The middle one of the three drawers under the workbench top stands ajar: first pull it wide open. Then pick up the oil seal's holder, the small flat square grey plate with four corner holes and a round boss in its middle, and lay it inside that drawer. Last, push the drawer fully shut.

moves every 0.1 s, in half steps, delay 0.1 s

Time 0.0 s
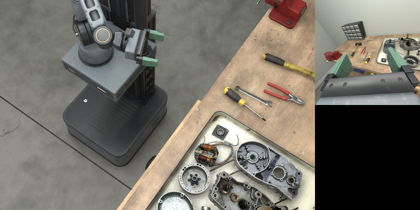C564 R510801450598507480479505402094e427778535

hold
R500494500
R500480500e500482500
R500466500e500464500
R500464500e501458498
R500474500e501468498
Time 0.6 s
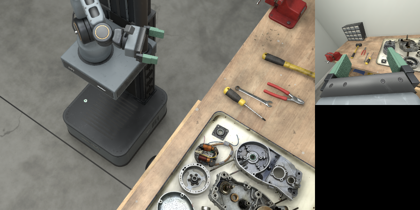C564 R510797450598506480479505402094e427774536

R500486500
hold
hold
R498514488506496502470
R498534475511492505500
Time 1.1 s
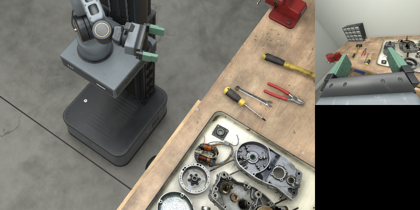C564 R510794450598507480480505402094e427770535

R496558459520490504500
R493574449527490503500
R490584446531494498500
R490588446533498494500
R490592448533502490500
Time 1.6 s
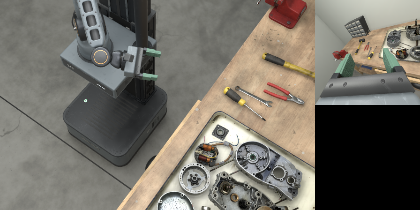C564 R508812438599511490487527405070e437765517

R487594449534506486500
R487596453532510486500
R486596457530512487500
R486598461530514487500
R483598462529516488500
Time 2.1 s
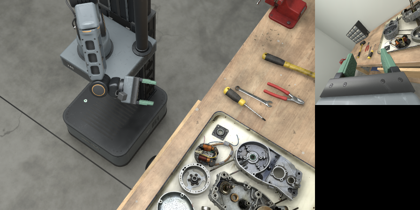C564 R505838425599503485486556418064e444768485

R484600465529516488500
R483600469529516488500
R480602470529514488500
R479602472529514488500
R481602472531514489500
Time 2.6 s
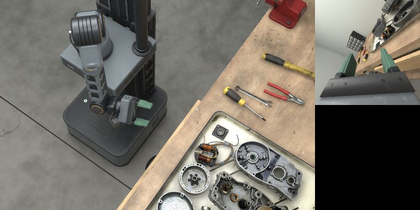C564 R500865416596498472484577439064e448783457

R481604474531514487500
R481604474532514486500
R480602476532514486500
R482602477531514487500
R482600477530514487500
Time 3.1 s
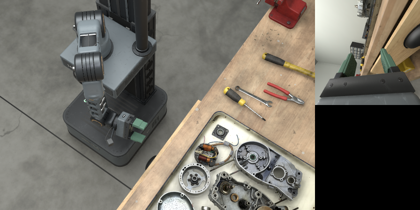C564 R496891410592496460488592463064e448808437

R484598476530514485500
R486598477531516487500
R492590473531518489500
R502580470526516489500
R524550465516510494500
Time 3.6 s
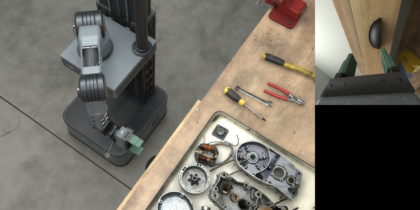C564 R492917403585498447497600492064e449833430

R544520462507504499500
R547504466
R537500474
R522498485
R509498493
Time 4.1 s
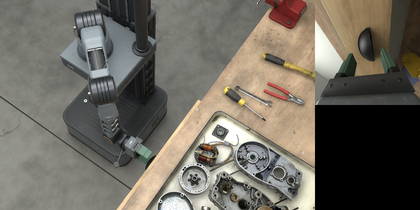C564 R502924394582500443500600500064e458840431

hold
hold
hold
R502500494500502500460
R506498485500502500460
R509498480500500500460
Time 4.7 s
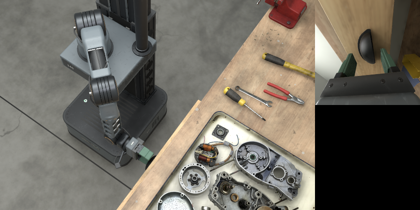C564 R503924392582500442500600500064e459840431

R506498481
R504500486502500501460
R502500494500500500460
R501500498500500500461
hold
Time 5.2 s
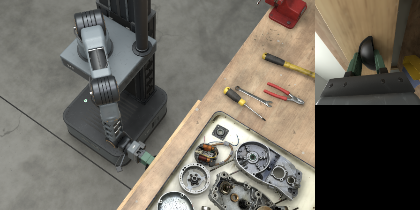C564 R504923389582500442500600500034e459840431

R494500504
R484500513
R467500525
R451500538
R439500546
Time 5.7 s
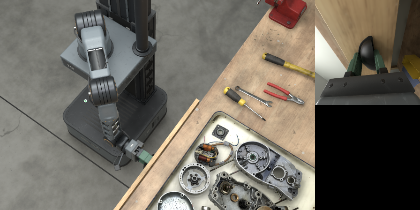C564 R502924390582500442500600500034e458840431

R430500553
R421500558
R415500562
R414498563
R414498563
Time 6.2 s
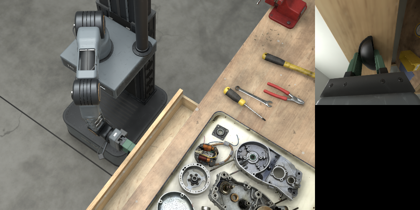C564 R482924404582500443500600500034e443839429

R415498562
R415498562
R417498562
R418498561
R418498561
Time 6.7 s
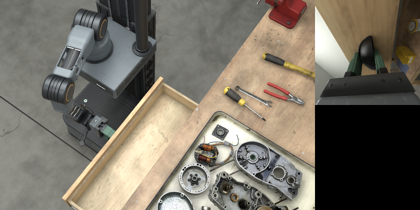C564 R460924419583500444500600500034e416840432

R418498561
R418498561
R420496559
R424496557500502500500
R426496556
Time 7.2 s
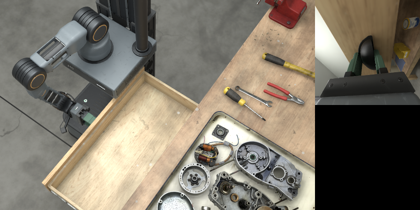C564 R438924435583501444499600500034e387841449

R435496551
R448496541
R461496531
R469496526498500499500
R479498519
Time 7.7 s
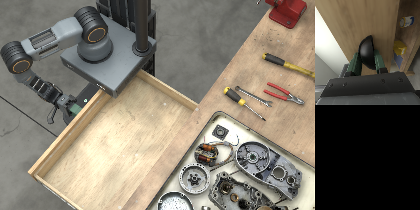C564 R424924445583500444500600500034e373840466

R488498512
hold
hold
R499500502500500500500
hold
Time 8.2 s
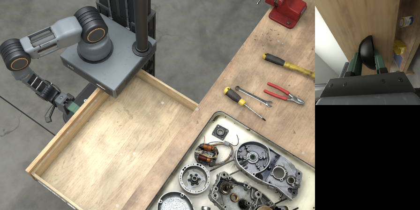C564 R422924446583500444500600500034e371840469

hold
hold
R500500500
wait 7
R500500500500500500513
hold
hold
hold
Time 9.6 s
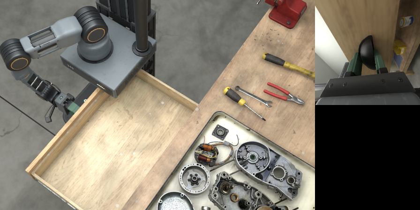C564 R422924446583500444500600500038e371840469

hold
hold
R498500499
R490498509
R476498520
R464498528
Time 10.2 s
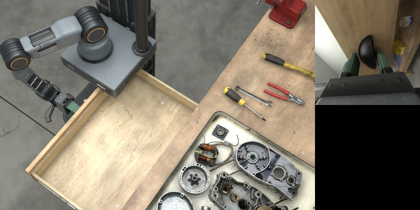C564 R421924447583500444500600500047e370840470

R456496531
R459472524496496505500
R469442517492492509500
R484428506485486515500
R497428501481482520500
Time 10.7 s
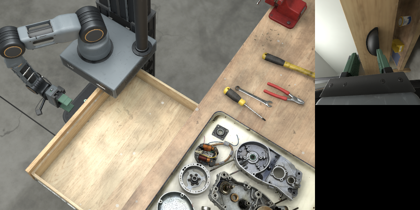C564 R411917453584502446496600497047e367832480

R506432496480480522500
R513434495480480522500
R524438489479480524500
R535444484479480524500
R553452477479480524500
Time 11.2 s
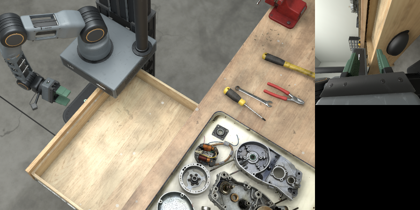C564 R413899452591512461478595477047e376809476

R569458471480482522500
R583466464481482520500
R589474460481484520500
R593478459483484519500
R595480460483484519500
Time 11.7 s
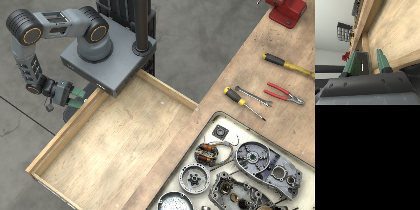C564 R433889444593525474465582455047e395793466

R594482458483486519500
R594482458483486519500
R593480459483486519500
R593482459484486517500
R595482460484486517500
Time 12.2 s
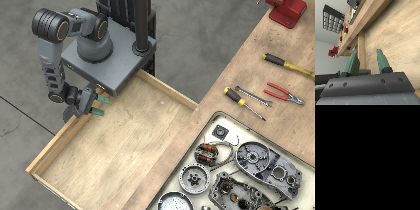C564 R459883433591538483460567437047e421782461

R595484460483486519500
R598484464483486519500
R599486466483486519500
R599486466486486518500
R600488469486486518500
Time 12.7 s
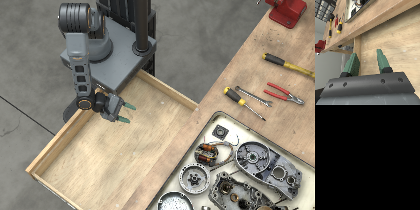C564 R485879424585551489460549422047e441776465

R601488471484486517500
R602490476484486517500
R603492479484488517500
R606494482484488517500
R606496486486488518500
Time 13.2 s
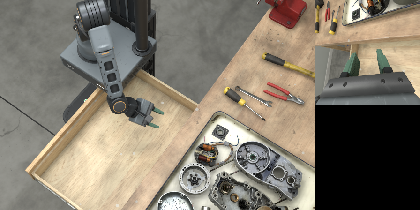C564 R513876418577563491465531411047e455776469

R604498490487486516500
R605498493487488516500
R605500493487488516500
R606500495485488515500
R605500495486488513500
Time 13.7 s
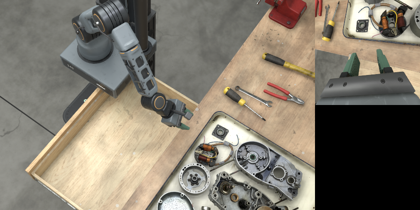C564 R538875416568573492472515405047e469781469

R595502493488490512500
R583508490491492511500
R562514487494496508500
R543516486497498503500
R522512490
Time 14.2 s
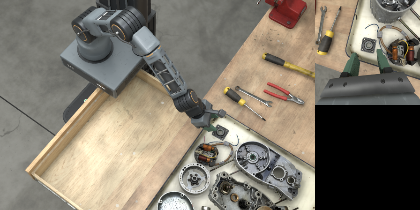C564 R565876415560580490481501402047e482790468

R507506494500500500500
hold
hold
hold
R512512498
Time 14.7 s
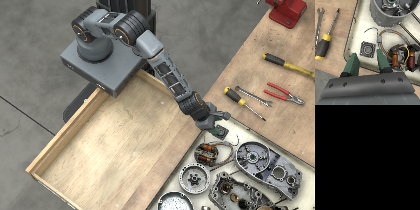C564 R568878413559580490482501402047e484793466

R523526497
R535542495497500501500
R537548494
R528544497
R513536499
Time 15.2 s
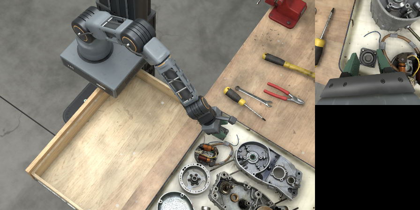C564 R575887412559580489482500402047e490801464

R504520500
R502508501
R500502500
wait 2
R500502500500500500460
R500502500500500500460
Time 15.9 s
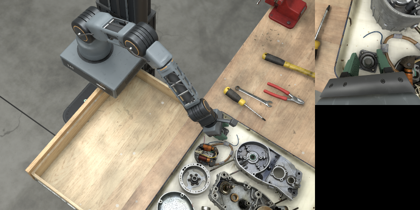C564 R576891412559580489482500402047e492804463

R500502500500500500460
R500502500500500500460
R498502499500500500465
hold
R498492499
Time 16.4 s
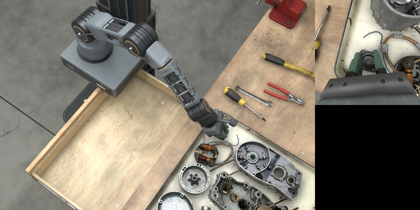C564 R576891412559580489482500402030e492804463

R496474500
R487446499
R475426498500502500500
R450432494500506500500
R421458490502510501500
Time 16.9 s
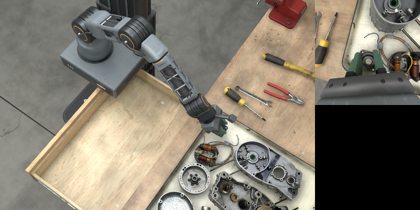C564 R572879412559580488480500402030e488798465

R403482489502512501500
R396500488500512500500
R394508488500514500500
R393510487499514502500
R394510489499514502500
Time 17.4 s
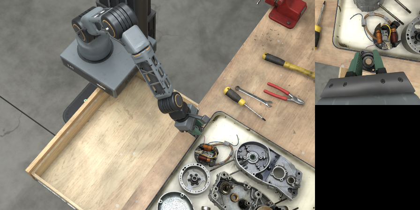C564 R546876408558580481469500405030e475785468

R394512489500514500500
R393512487502514501500
R394510488502512501500
R395512490500512500500
R394514489500514500500
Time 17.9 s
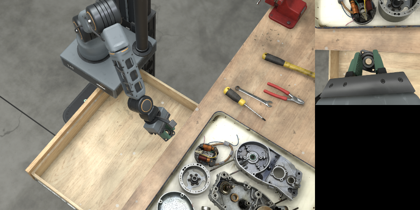C564 R517879405555580475458500409030e462778469

R396524488499514502500
R401534488499512502500
R409550489500510500500
R419564491500508500500
R431576492500506500500
